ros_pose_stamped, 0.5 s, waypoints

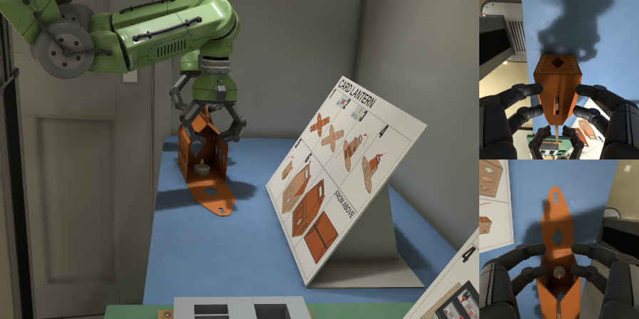R 353 -130 115, -1 -3 -100, -100 0 1, 34, tips 18 -25 131, 18 25 131, -18 25 131, -18 -25 131. L 355 47 138, 1 -31 -95, 100 0 1, 44, tips 18 30 131, 18 -30 131, -18 -30 131, -18 29 131. Base. Camera 143 -1179 436, 24 92 -31, 97 -23 6
right_pose: {position: {x: 0.3527, y: -0.1301, z: 0.1151}, orientation: {x: 0.707, y: -0.707, z: 0.006, w: 0.012}}
right_gripper: {position: 0.0337}
right_thumb: {thumb_x: 0.0184, thumb_y: -0.0251, thumb_z: 0.1308}
right_index: {index_x: 0.0184, index_y: 0.0246, index_z: 0.1309}
right_middle: {middle_x: -0.0184, middle_y: 0.0249, middle_z: 0.1309}
right_ring: {ring_x: -0.0184, ring_y: -0.0250, ring_z: 0.1310}
left_pose: {position: {x: 0.3551, y: 0.0473, z: 0.1379}, orientation: {x: 0.697, y: 0.700, z: -0.108, w: 0.113}}
left_gripper: {position: 0.0441}
left_thumb: {thumb_x: 0.0182, thumb_y: 0.0299, thumb_z: 0.1308}
left_index: {index_x: 0.0184, index_y: -0.0301, index_z: 0.1310}
left_middle: {middle_x: -0.0184, middle_y: -0.0303, middle_z: 0.1311}
left_ring: {ring_x: -0.0184, ring_y: 0.0295, ring_z: 0.1307}
base: {forward: 0.0000, left: 0.0000, turn_left: 0.000}

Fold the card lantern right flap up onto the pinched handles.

right_pose: {position: {x: 0.3531, y: -0.2184, z: 0.0429}, orientation: {x: 0.705, y: -0.706, z: 0.045, w: 0.045}}
right_gripper: {position: 0.0473}
right_thumb: {thumb_x: 0.0184, thumb_y: -0.0311, thumb_z: 0.1309}
right_index: {index_x: 0.0184, index_y: 0.0321, index_z: 0.1309}
right_middle: {middle_x: -0.0184, middle_y: 0.0325, middle_z: 0.1309}
right_ring: {ring_x: -0.0184, ring_y: -0.0315, ring_z: 0.1310}
left_pose: {position: {x: 0.3548, y: 0.0470, z: 0.1373}, orientation: {x: 0.697, y: 0.700, z: -0.108, w: 0.114}}
left_gripper: {position: 0.0291}
left_thumb: {thumb_x: 0.0182, thumb_y: 0.0231, thumb_z: 0.1308}
left_index: {index_x: 0.0184, index_y: -0.0213, index_z: 0.1310}
left_middle: {middle_x: -0.0184, middle_y: -0.0202, middle_z: 0.1311}
left_ring: {ring_x: -0.0184, ring_y: 0.0202, ring_z: 0.1307}
base: {forward: 0.0001, left: 0.0000, turn_left: 0.000}
